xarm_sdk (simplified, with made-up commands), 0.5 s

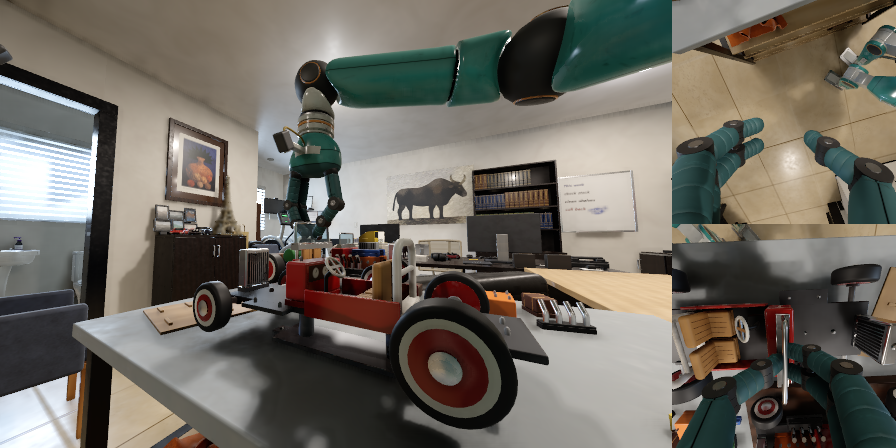R 535 -34 170, 1 2 -100, 62 79 2, 0, tips 0 -7 145, 12 7 146, -12 6 146. L 392 343 216, 0 0 -100, -87 -50 0, 39, tips 0 29 145, 12 -28 147, -12 -28 146. Base. Camera 178 -14 154, 99 -16 7, -16 -99 0
right.set_servo_cartesian([534.7, -34.3, 169.6, 178.8, 0.1, 141.9])
right.set_gripper_position(0)
right.move_thumb(0.0, -7.5, 144.8)
right.move_index(11.5, 7.4, 146.3)
right.move_middle(-11.5, 6.2, 146.3)
left.set_servo_cartesian([391.8, 343.3, 216.1, -180.0, -0.1, -60.2])
left.set_gripper_position(266)
left.move_thumb(0.0, 28.7, 145.5)
left.move_index(11.5, -27.8, 146.5)
left.move_middle(-11.5, -27.8, 146.5)
base.move(0.0, 0.0, 0.0)

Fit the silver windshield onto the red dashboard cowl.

right.set_servo_cartesian([535.7, -35.3, 155.5, 176.3, -0.6, 143.8])
right.move_thumb(0.0, 1.4, 140.3)
right.move_index(11.5, -1.1, 142.5)
right.move_middle(-11.5, -2.6, 142.6)
left.set_servo_cartesian([391.9, 342.8, 216.0, -180.0, -0.2, -60.2])
left.set_gripper_position(269)
left.move_thumb(0.0, 29.0, 145.8)
left.move_index(11.5, -28.1, 146.2)
left.move_middle(-11.5, -28.1, 146.1)
